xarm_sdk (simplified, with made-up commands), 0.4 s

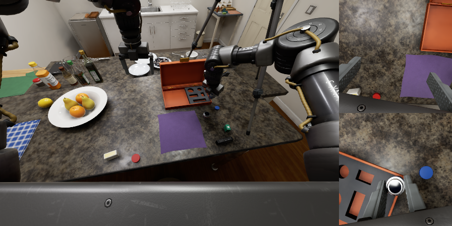R 641 -271 86, 25 -28 -93, -74 -67 1, 28. L 599 140 282, 0 0 -100, 0 -100 0, 110. Base. Head 0 54. Camera 123 -1 602, 59 0 -81, 0 -100 0
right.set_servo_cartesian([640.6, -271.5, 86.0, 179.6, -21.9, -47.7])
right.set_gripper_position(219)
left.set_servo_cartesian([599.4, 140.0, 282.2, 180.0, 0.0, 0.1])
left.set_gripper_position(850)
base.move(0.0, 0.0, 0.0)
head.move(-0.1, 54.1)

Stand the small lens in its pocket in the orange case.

right.set_servo_cartesian([714.4, -240.7, 85.6, 179.6, -22.0, -29.9])
right.set_gripper_position(3)
left.set_servo_cartesian([599.8, 140.5, 282.1, 180.0, 0.0, 0.1])
